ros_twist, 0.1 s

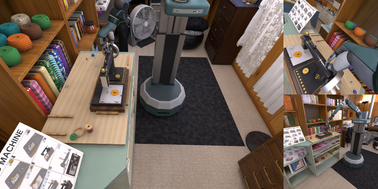R 546 -455 1115, 23 9 -97, 46 -89 3, 1, tips 16 36 123, 16 59 124, 7 45 62. Base. Camera 1306 -270 1606, -66 1 -75, -1 100 2

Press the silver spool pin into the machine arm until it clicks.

twist: {linear: {x: 0.000, y: 0.000, z: 0.000}, angular: {x: 0.00, y: 0.00, z: 0.00}}
gripper: {position: 0.003}
thumb: {thumb_x: 0.000, thumb_y: 0.000, thumb_z: 0.000}
index: {index_x: 0.000, index_y: 0.000, index_z: 0.000}
middle: {middle_x: 0.000, middle_y: 0.000, middle_z: 0.000}
cmd_vel: {linear: {x: 0.000, y: 0.000}, angular: {z: 0.00}}
